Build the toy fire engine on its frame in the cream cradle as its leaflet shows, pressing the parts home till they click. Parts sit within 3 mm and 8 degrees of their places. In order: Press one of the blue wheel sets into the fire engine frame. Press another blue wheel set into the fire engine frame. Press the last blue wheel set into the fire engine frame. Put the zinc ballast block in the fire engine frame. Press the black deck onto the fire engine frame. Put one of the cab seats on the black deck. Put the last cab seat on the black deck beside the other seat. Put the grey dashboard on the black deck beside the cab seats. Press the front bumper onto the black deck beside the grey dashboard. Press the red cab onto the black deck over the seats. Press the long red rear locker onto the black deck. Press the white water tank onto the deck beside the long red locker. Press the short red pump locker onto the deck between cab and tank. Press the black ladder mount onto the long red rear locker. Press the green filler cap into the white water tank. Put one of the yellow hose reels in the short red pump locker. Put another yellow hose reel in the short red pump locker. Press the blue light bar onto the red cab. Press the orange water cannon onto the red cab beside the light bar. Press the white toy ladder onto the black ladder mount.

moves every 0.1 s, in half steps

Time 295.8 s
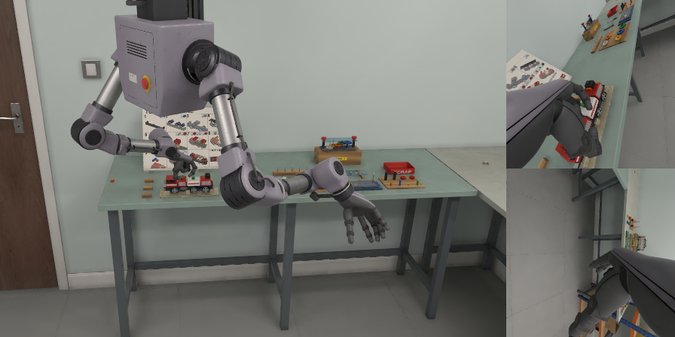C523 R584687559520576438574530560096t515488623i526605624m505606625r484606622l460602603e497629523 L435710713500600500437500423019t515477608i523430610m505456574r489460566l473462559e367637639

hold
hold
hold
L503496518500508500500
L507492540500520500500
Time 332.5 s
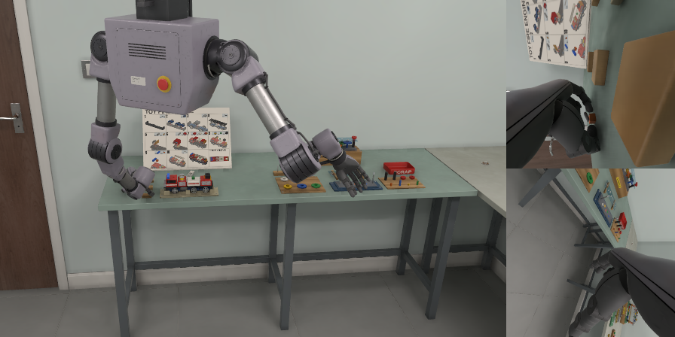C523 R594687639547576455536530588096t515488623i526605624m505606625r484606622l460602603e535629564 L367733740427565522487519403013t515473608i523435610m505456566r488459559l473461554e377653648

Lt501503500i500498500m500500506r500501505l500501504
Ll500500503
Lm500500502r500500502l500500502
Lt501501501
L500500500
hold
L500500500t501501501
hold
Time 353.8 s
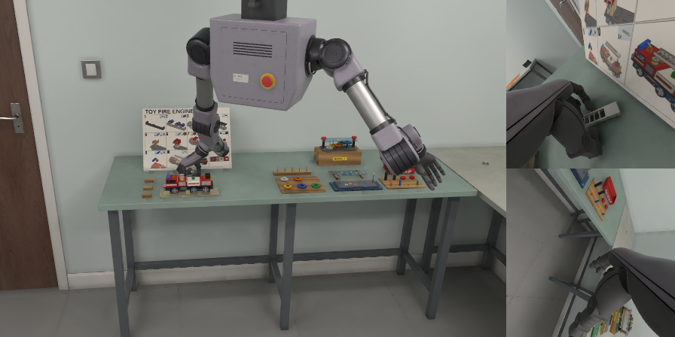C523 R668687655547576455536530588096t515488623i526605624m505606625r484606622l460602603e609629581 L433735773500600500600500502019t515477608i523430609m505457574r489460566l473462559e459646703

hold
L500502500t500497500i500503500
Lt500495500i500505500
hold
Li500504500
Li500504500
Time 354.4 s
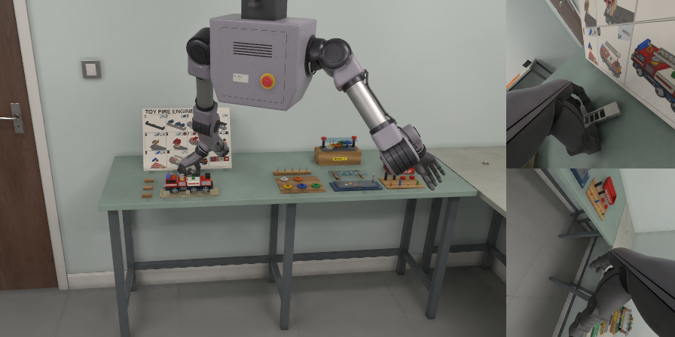C523 R668687655547576455536530588096t515488623i526605624m505606625r484606622l460602603e609629581 L433735773500600500600500502012t515473608i523435609m505457574r489460566l473462559e459646703

Li500504500
Lt500498500i500504500
Lt500497501i500504501
Lt500496501i500504501
L500502500t500499500i500501500
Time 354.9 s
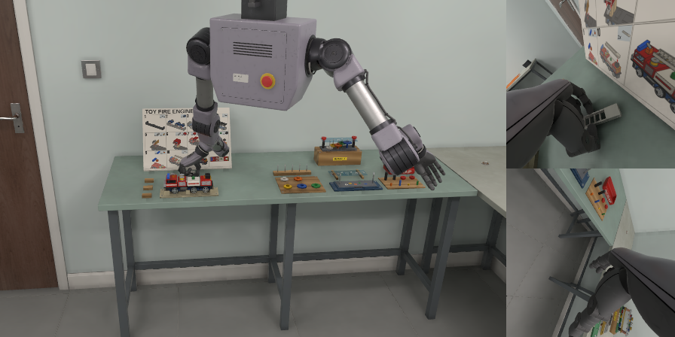C523 R668687655547576455536530588096t515488623i526605624m505606625r484606622l460602603e609629581 L433735773500600500600500502008t515471609i522440610m505457574r489460566l473462559e459646703

Lt501497499i500502498m500500498r500500499l500500499
Lt501495497i500505496m500500497r500500497l500500497
Lt501494498m500500497
Lt501493498i500507497m500500497r500500497
Lm500500497r500500497l500500498
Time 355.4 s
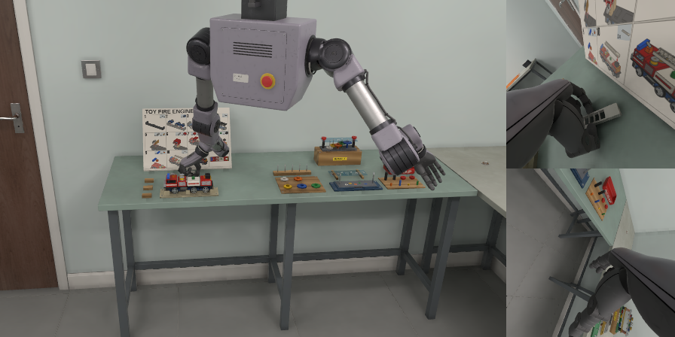C523 R668687655547576455536530588096t515488623i526605624m505606625r484606622l460602603e609629581 L433736773500600500600500502007t515470608i522440609m505456571r489460563l473462557e459646703

Lm500500497l500500498
Lm500500497r500500497l500500498
Lm500500497r500499497l500499498
L500498500
L500490500m500500497r500499498l500499498
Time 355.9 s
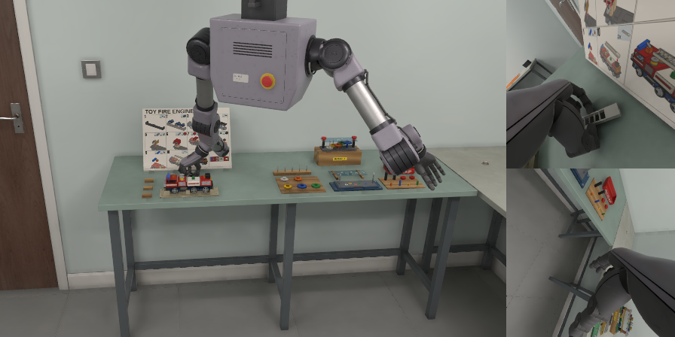C523 R668687655547576455536530588096t515488623i526605624m505606625r484606622l460602603e609629581 L434735773500600500600500502007t515470608i522440609m505456566r488459558l473461553e459646703

L500480500
L500476500m500499498r500499498l500499498
L500480500
L500486500
hold
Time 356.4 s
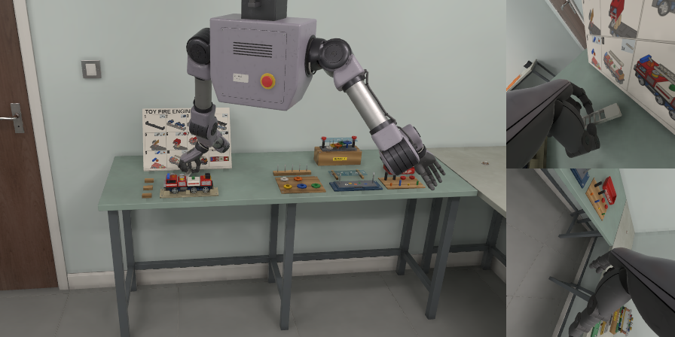C523 R668687655547576455536530588096t515488623i526605624m505606625r484606622l460602603e609629581 L434730773500600500600500502007t515470608i522440609m505455564r488458556l472460551e457647699

hold
hold
hold
L500480500
L501460498500502500500
L506440484500516500500
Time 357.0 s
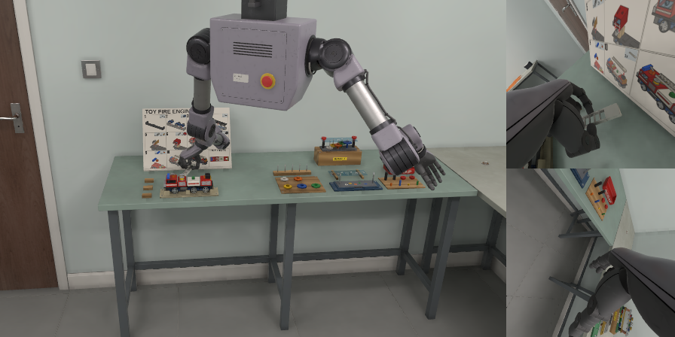C523 R668687655547576455536530588096t515488623i526605624m505606625r484606622l460602603e609629581 L434724773500600500600500500007t515470608i522440609m505455564r488458556l472460551e455648697

L512430461500532500500
L519442436500550500500
L525460422500564500500
L528474411500574500500
L528482411500574500500
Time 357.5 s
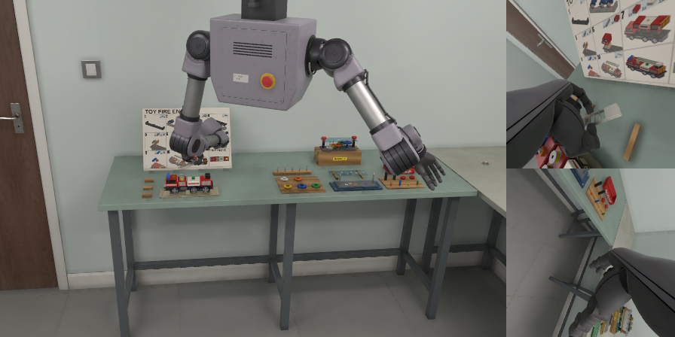C523 R668687655547576455536530588096t515488623i526605624m505606625r484606622l460602603e609629581 L439712756500600500589500455007t515470608i522440609m505455564r488458556l472460551e443652666

L529482413500574500500
L529484413499574498500
L527488419499568498500
L522490431499560498500
L515498452499542498500
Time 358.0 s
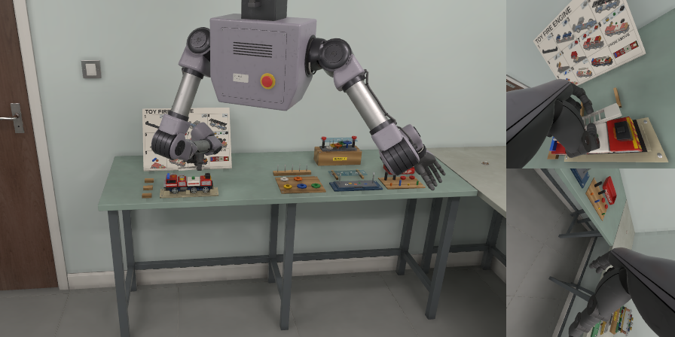C523 R668687655547576455536530588096t515488623i526605624m505606625r484606622l460602603e609629581 L446708735500600500546500411007t515470608i522440609m505455564r488458556l472460551e434643636

L509506473500524500500
L505508488500512500500
L504506493499508498500
L501504496
L501502496
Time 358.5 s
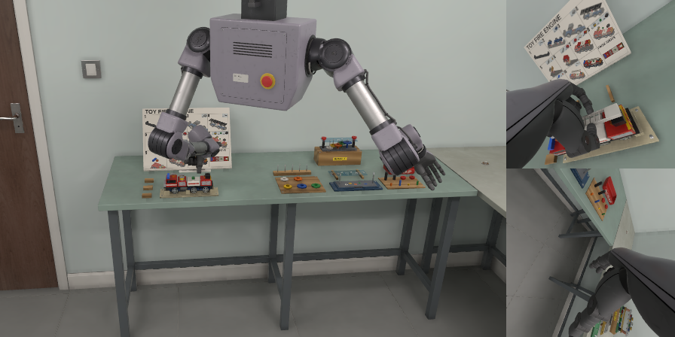C523 R668687655547576455536530588096t515488623i526605624m505606625r484606622l460602603e609629581 L447709730500600500534500406007t515470608i522440609m505455564r488458556l472460551e432641632

L501502498500502500500
hold
hold
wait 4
L499500502500498500500
L497502503500496500500
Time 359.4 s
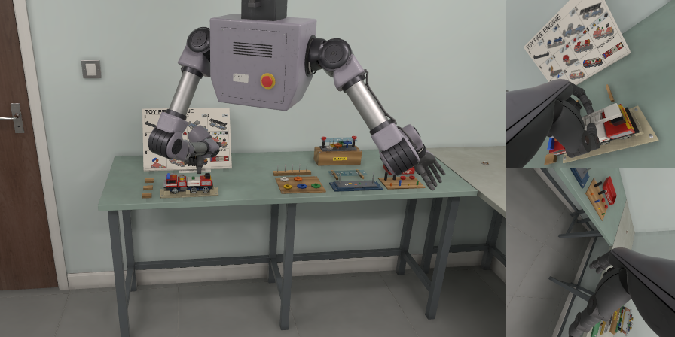C523 R668687655547576455536530588096t515488623i526605624m505606625r484606622l460602603e609629581 L447710730500600500533500406007t515470608i522440609m505455564r488458556l472460551e432641632

L497508503
L498514501
L500516500
L500512500
L500506500
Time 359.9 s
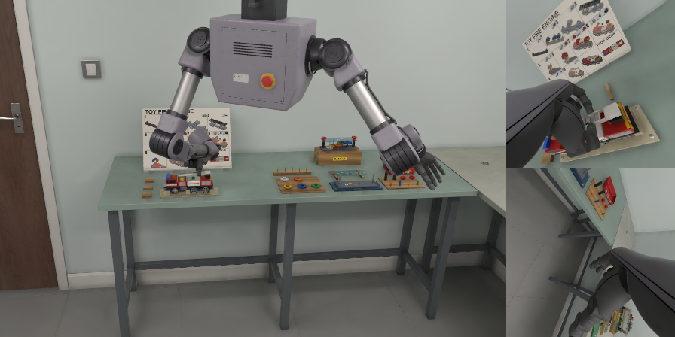C523 R668687655547576455536530588096t515488623i526605624m505606625r484606622l460602603e609629581 L447713731500600500535500406007t515470608i522440609m505455564r488458556l472460551e433642633

hold
hold
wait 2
Lt501497499i500503498
Lt501500500i500501500
Lt500501500i500499500
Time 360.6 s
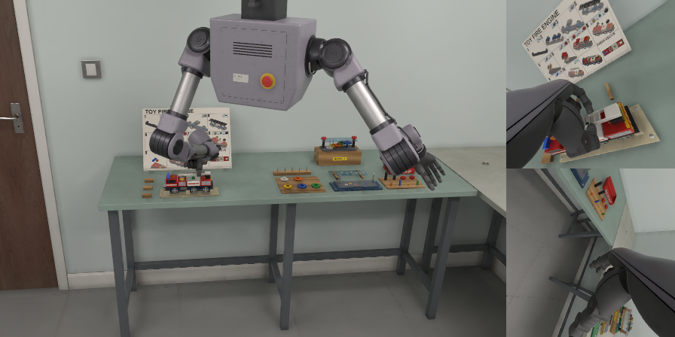C523 R668687655547576455536530588096t515488623i526605624m505606625r484606622l460602603e609629581 L447713731500600500535500406008t515470608i522440609m505455564r488458556l472460551e433642633

hold
Lt500501500i500499500
Lt500501500i500499500
Lt500505500i501495499
Li500496500
Lt500502500i500496500m500501503r500501503l500501502
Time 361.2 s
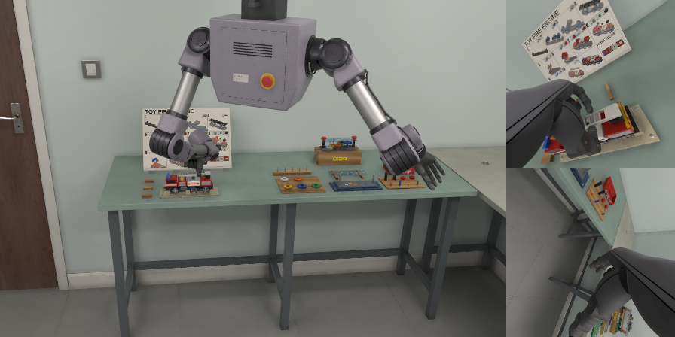C523 R668687655547576455536530588096t515488623i526605624m505606625r484606622l460602603e609629581 L447713731500600500535500406015t515475608i523435609m505455564r488458556l472460551e433642633

Lt500499500m500500506r500501505l500501504
Lm500501507r500500506l500501505
Li500499500m500500506r500501506l500501505
Lm500500505r500501505l500501504
L500498500m500500503r500501504
